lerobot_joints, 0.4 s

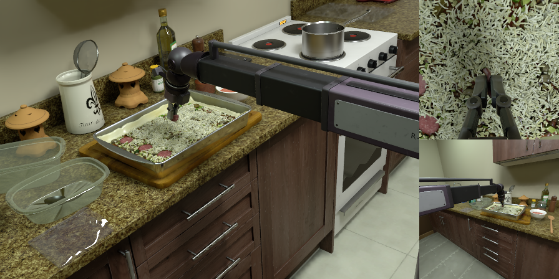R joints 3 158 174 0 -68 -1, 932 -46 1009, 37 -2 -93, -4 -100 0, 3. Torso joints 691. Camera -44 785 1608, 62 -62 -48, -74 -67 -9
{"j1.pos": 3.1, "j2.pos": 157.8, "j3.pos": 173.9, "j4.pos": 0.2, "j5.pos": -68.4, "j6.pos": -0.7, "grip.pos": 5, "t1.pos": 690.6}

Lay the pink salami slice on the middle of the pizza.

{"j1.pos": 3.1, "j2.pos": 157.6, "j3.pos": 173.7, "j4.pos": 0.3, "j5.pos": -68.3, "j6.pos": -0.8, "grip.pos": 9, "t1.pos": 666.6}
